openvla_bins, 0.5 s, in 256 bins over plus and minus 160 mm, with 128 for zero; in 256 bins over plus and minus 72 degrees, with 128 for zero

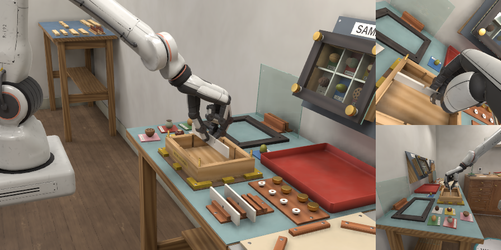R 60 27 1317, 6 94 34, 94 -17 29, 0, tips 21 56 176, 33 76 178, 8 79 177, -15 61 79, -32 59 72. Base. Camera 555, 1 -94 -33

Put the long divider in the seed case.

125 133 130 125 132 129 0 128 128 128 128 128 128 128 128 128 128 128 128 128 128 128 128 128 128
